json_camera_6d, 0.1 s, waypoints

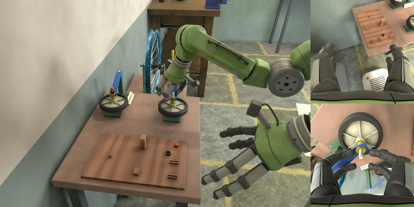R 52 -34 901, -24 67 71, -65 43 -62, 30, tips 19 -24 131, 18 22 131, -18 22 130, -18 -22 130. L 141 120 490, -65 43 63, 44 -47 77, 126, tips 18 74 147, 18 -74 147, -18 -74 147, -18 74 147. Base. Camera 1333, -1 -83 -56
{"right": {"position": [0.052, -0.034, 0.901], "rotation": [0.717, 0.612, -0.335, -0.655, 0.426, -0.624], "gripper": 0.030, "thumb": [0.019, -0.024, 0.131], "index": [0.018, 0.022, 0.131], "middle": [-0.018, 0.022, 0.130], "ring": [-0.018, -0.022, 0.130]}, "left": {"position": [0.141, 0.120, 0.490], "rotation": [-0.624, -0.773, -0.114, 0.440, -0.468, 0.766], "gripper": 0.126, "thumb": [0.018, 0.074, 0.147], "index": [0.018, -0.074, 0.147], "middle": [-0.018, -0.074, 0.147], "ring": [-0.018, 0.074, 0.147]}, "base": [0.000, 0.000, 0.000]}

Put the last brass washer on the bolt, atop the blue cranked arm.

{"right": {"position": [0.051, -0.038, 0.898], "rotation": [0.717, 0.612, -0.335, -0.655, 0.426, -0.625], "gripper": 0.027, "thumb": [0.019, -0.022, 0.130], "index": [0.018, 0.021, 0.130], "middle": [-0.018, 0.021, 0.130], "ring": [-0.018, -0.022, 0.131]}, "left": {"position": [0.141, 0.120, 0.490], "rotation": [-0.623, -0.774, -0.115, 0.440, -0.468, 0.766], "gripper": 0.126, "thumb": [0.018, 0.074, 0.147], "index": [0.018, -0.074, 0.147], "middle": [-0.018, -0.074, 0.147], "ring": [-0.018, 0.074, 0.147]}, "base": [0.000, 0.000, 0.000]}
